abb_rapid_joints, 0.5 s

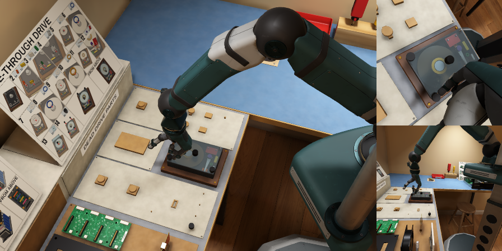R joints -55 52 95 33 166, 382 444 86, 22 56 -80, -29 -75 -60, 47, tips 15 3 125, 14 85 125, 6 44 74. Torso joints 740. Base. Camera -339 607 1145, 59 -19 -79, -31 -95 0
MoveAbsJ [-54.7,51.9,95.3,33.2,165.9], vmax, fine, tool0;
g_MoveTo 46.5;
Set_thumb [14.9,3.0,124.5];
Set_index [14.5,85.3,125.3];
Set_middle [6.5,43.7,73.8];
Set_torso [740.4];
Set_base [0.0,0.0,0.0];

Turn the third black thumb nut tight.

MoveAbsJ [-51.7,52.3,94.2,33.5,100.0], vmax, fine, tool0;
g_MoveTo 45.5;
Set_index [14.8,84.7,126.2];
Set_middle [6.5,43.5,73.6];
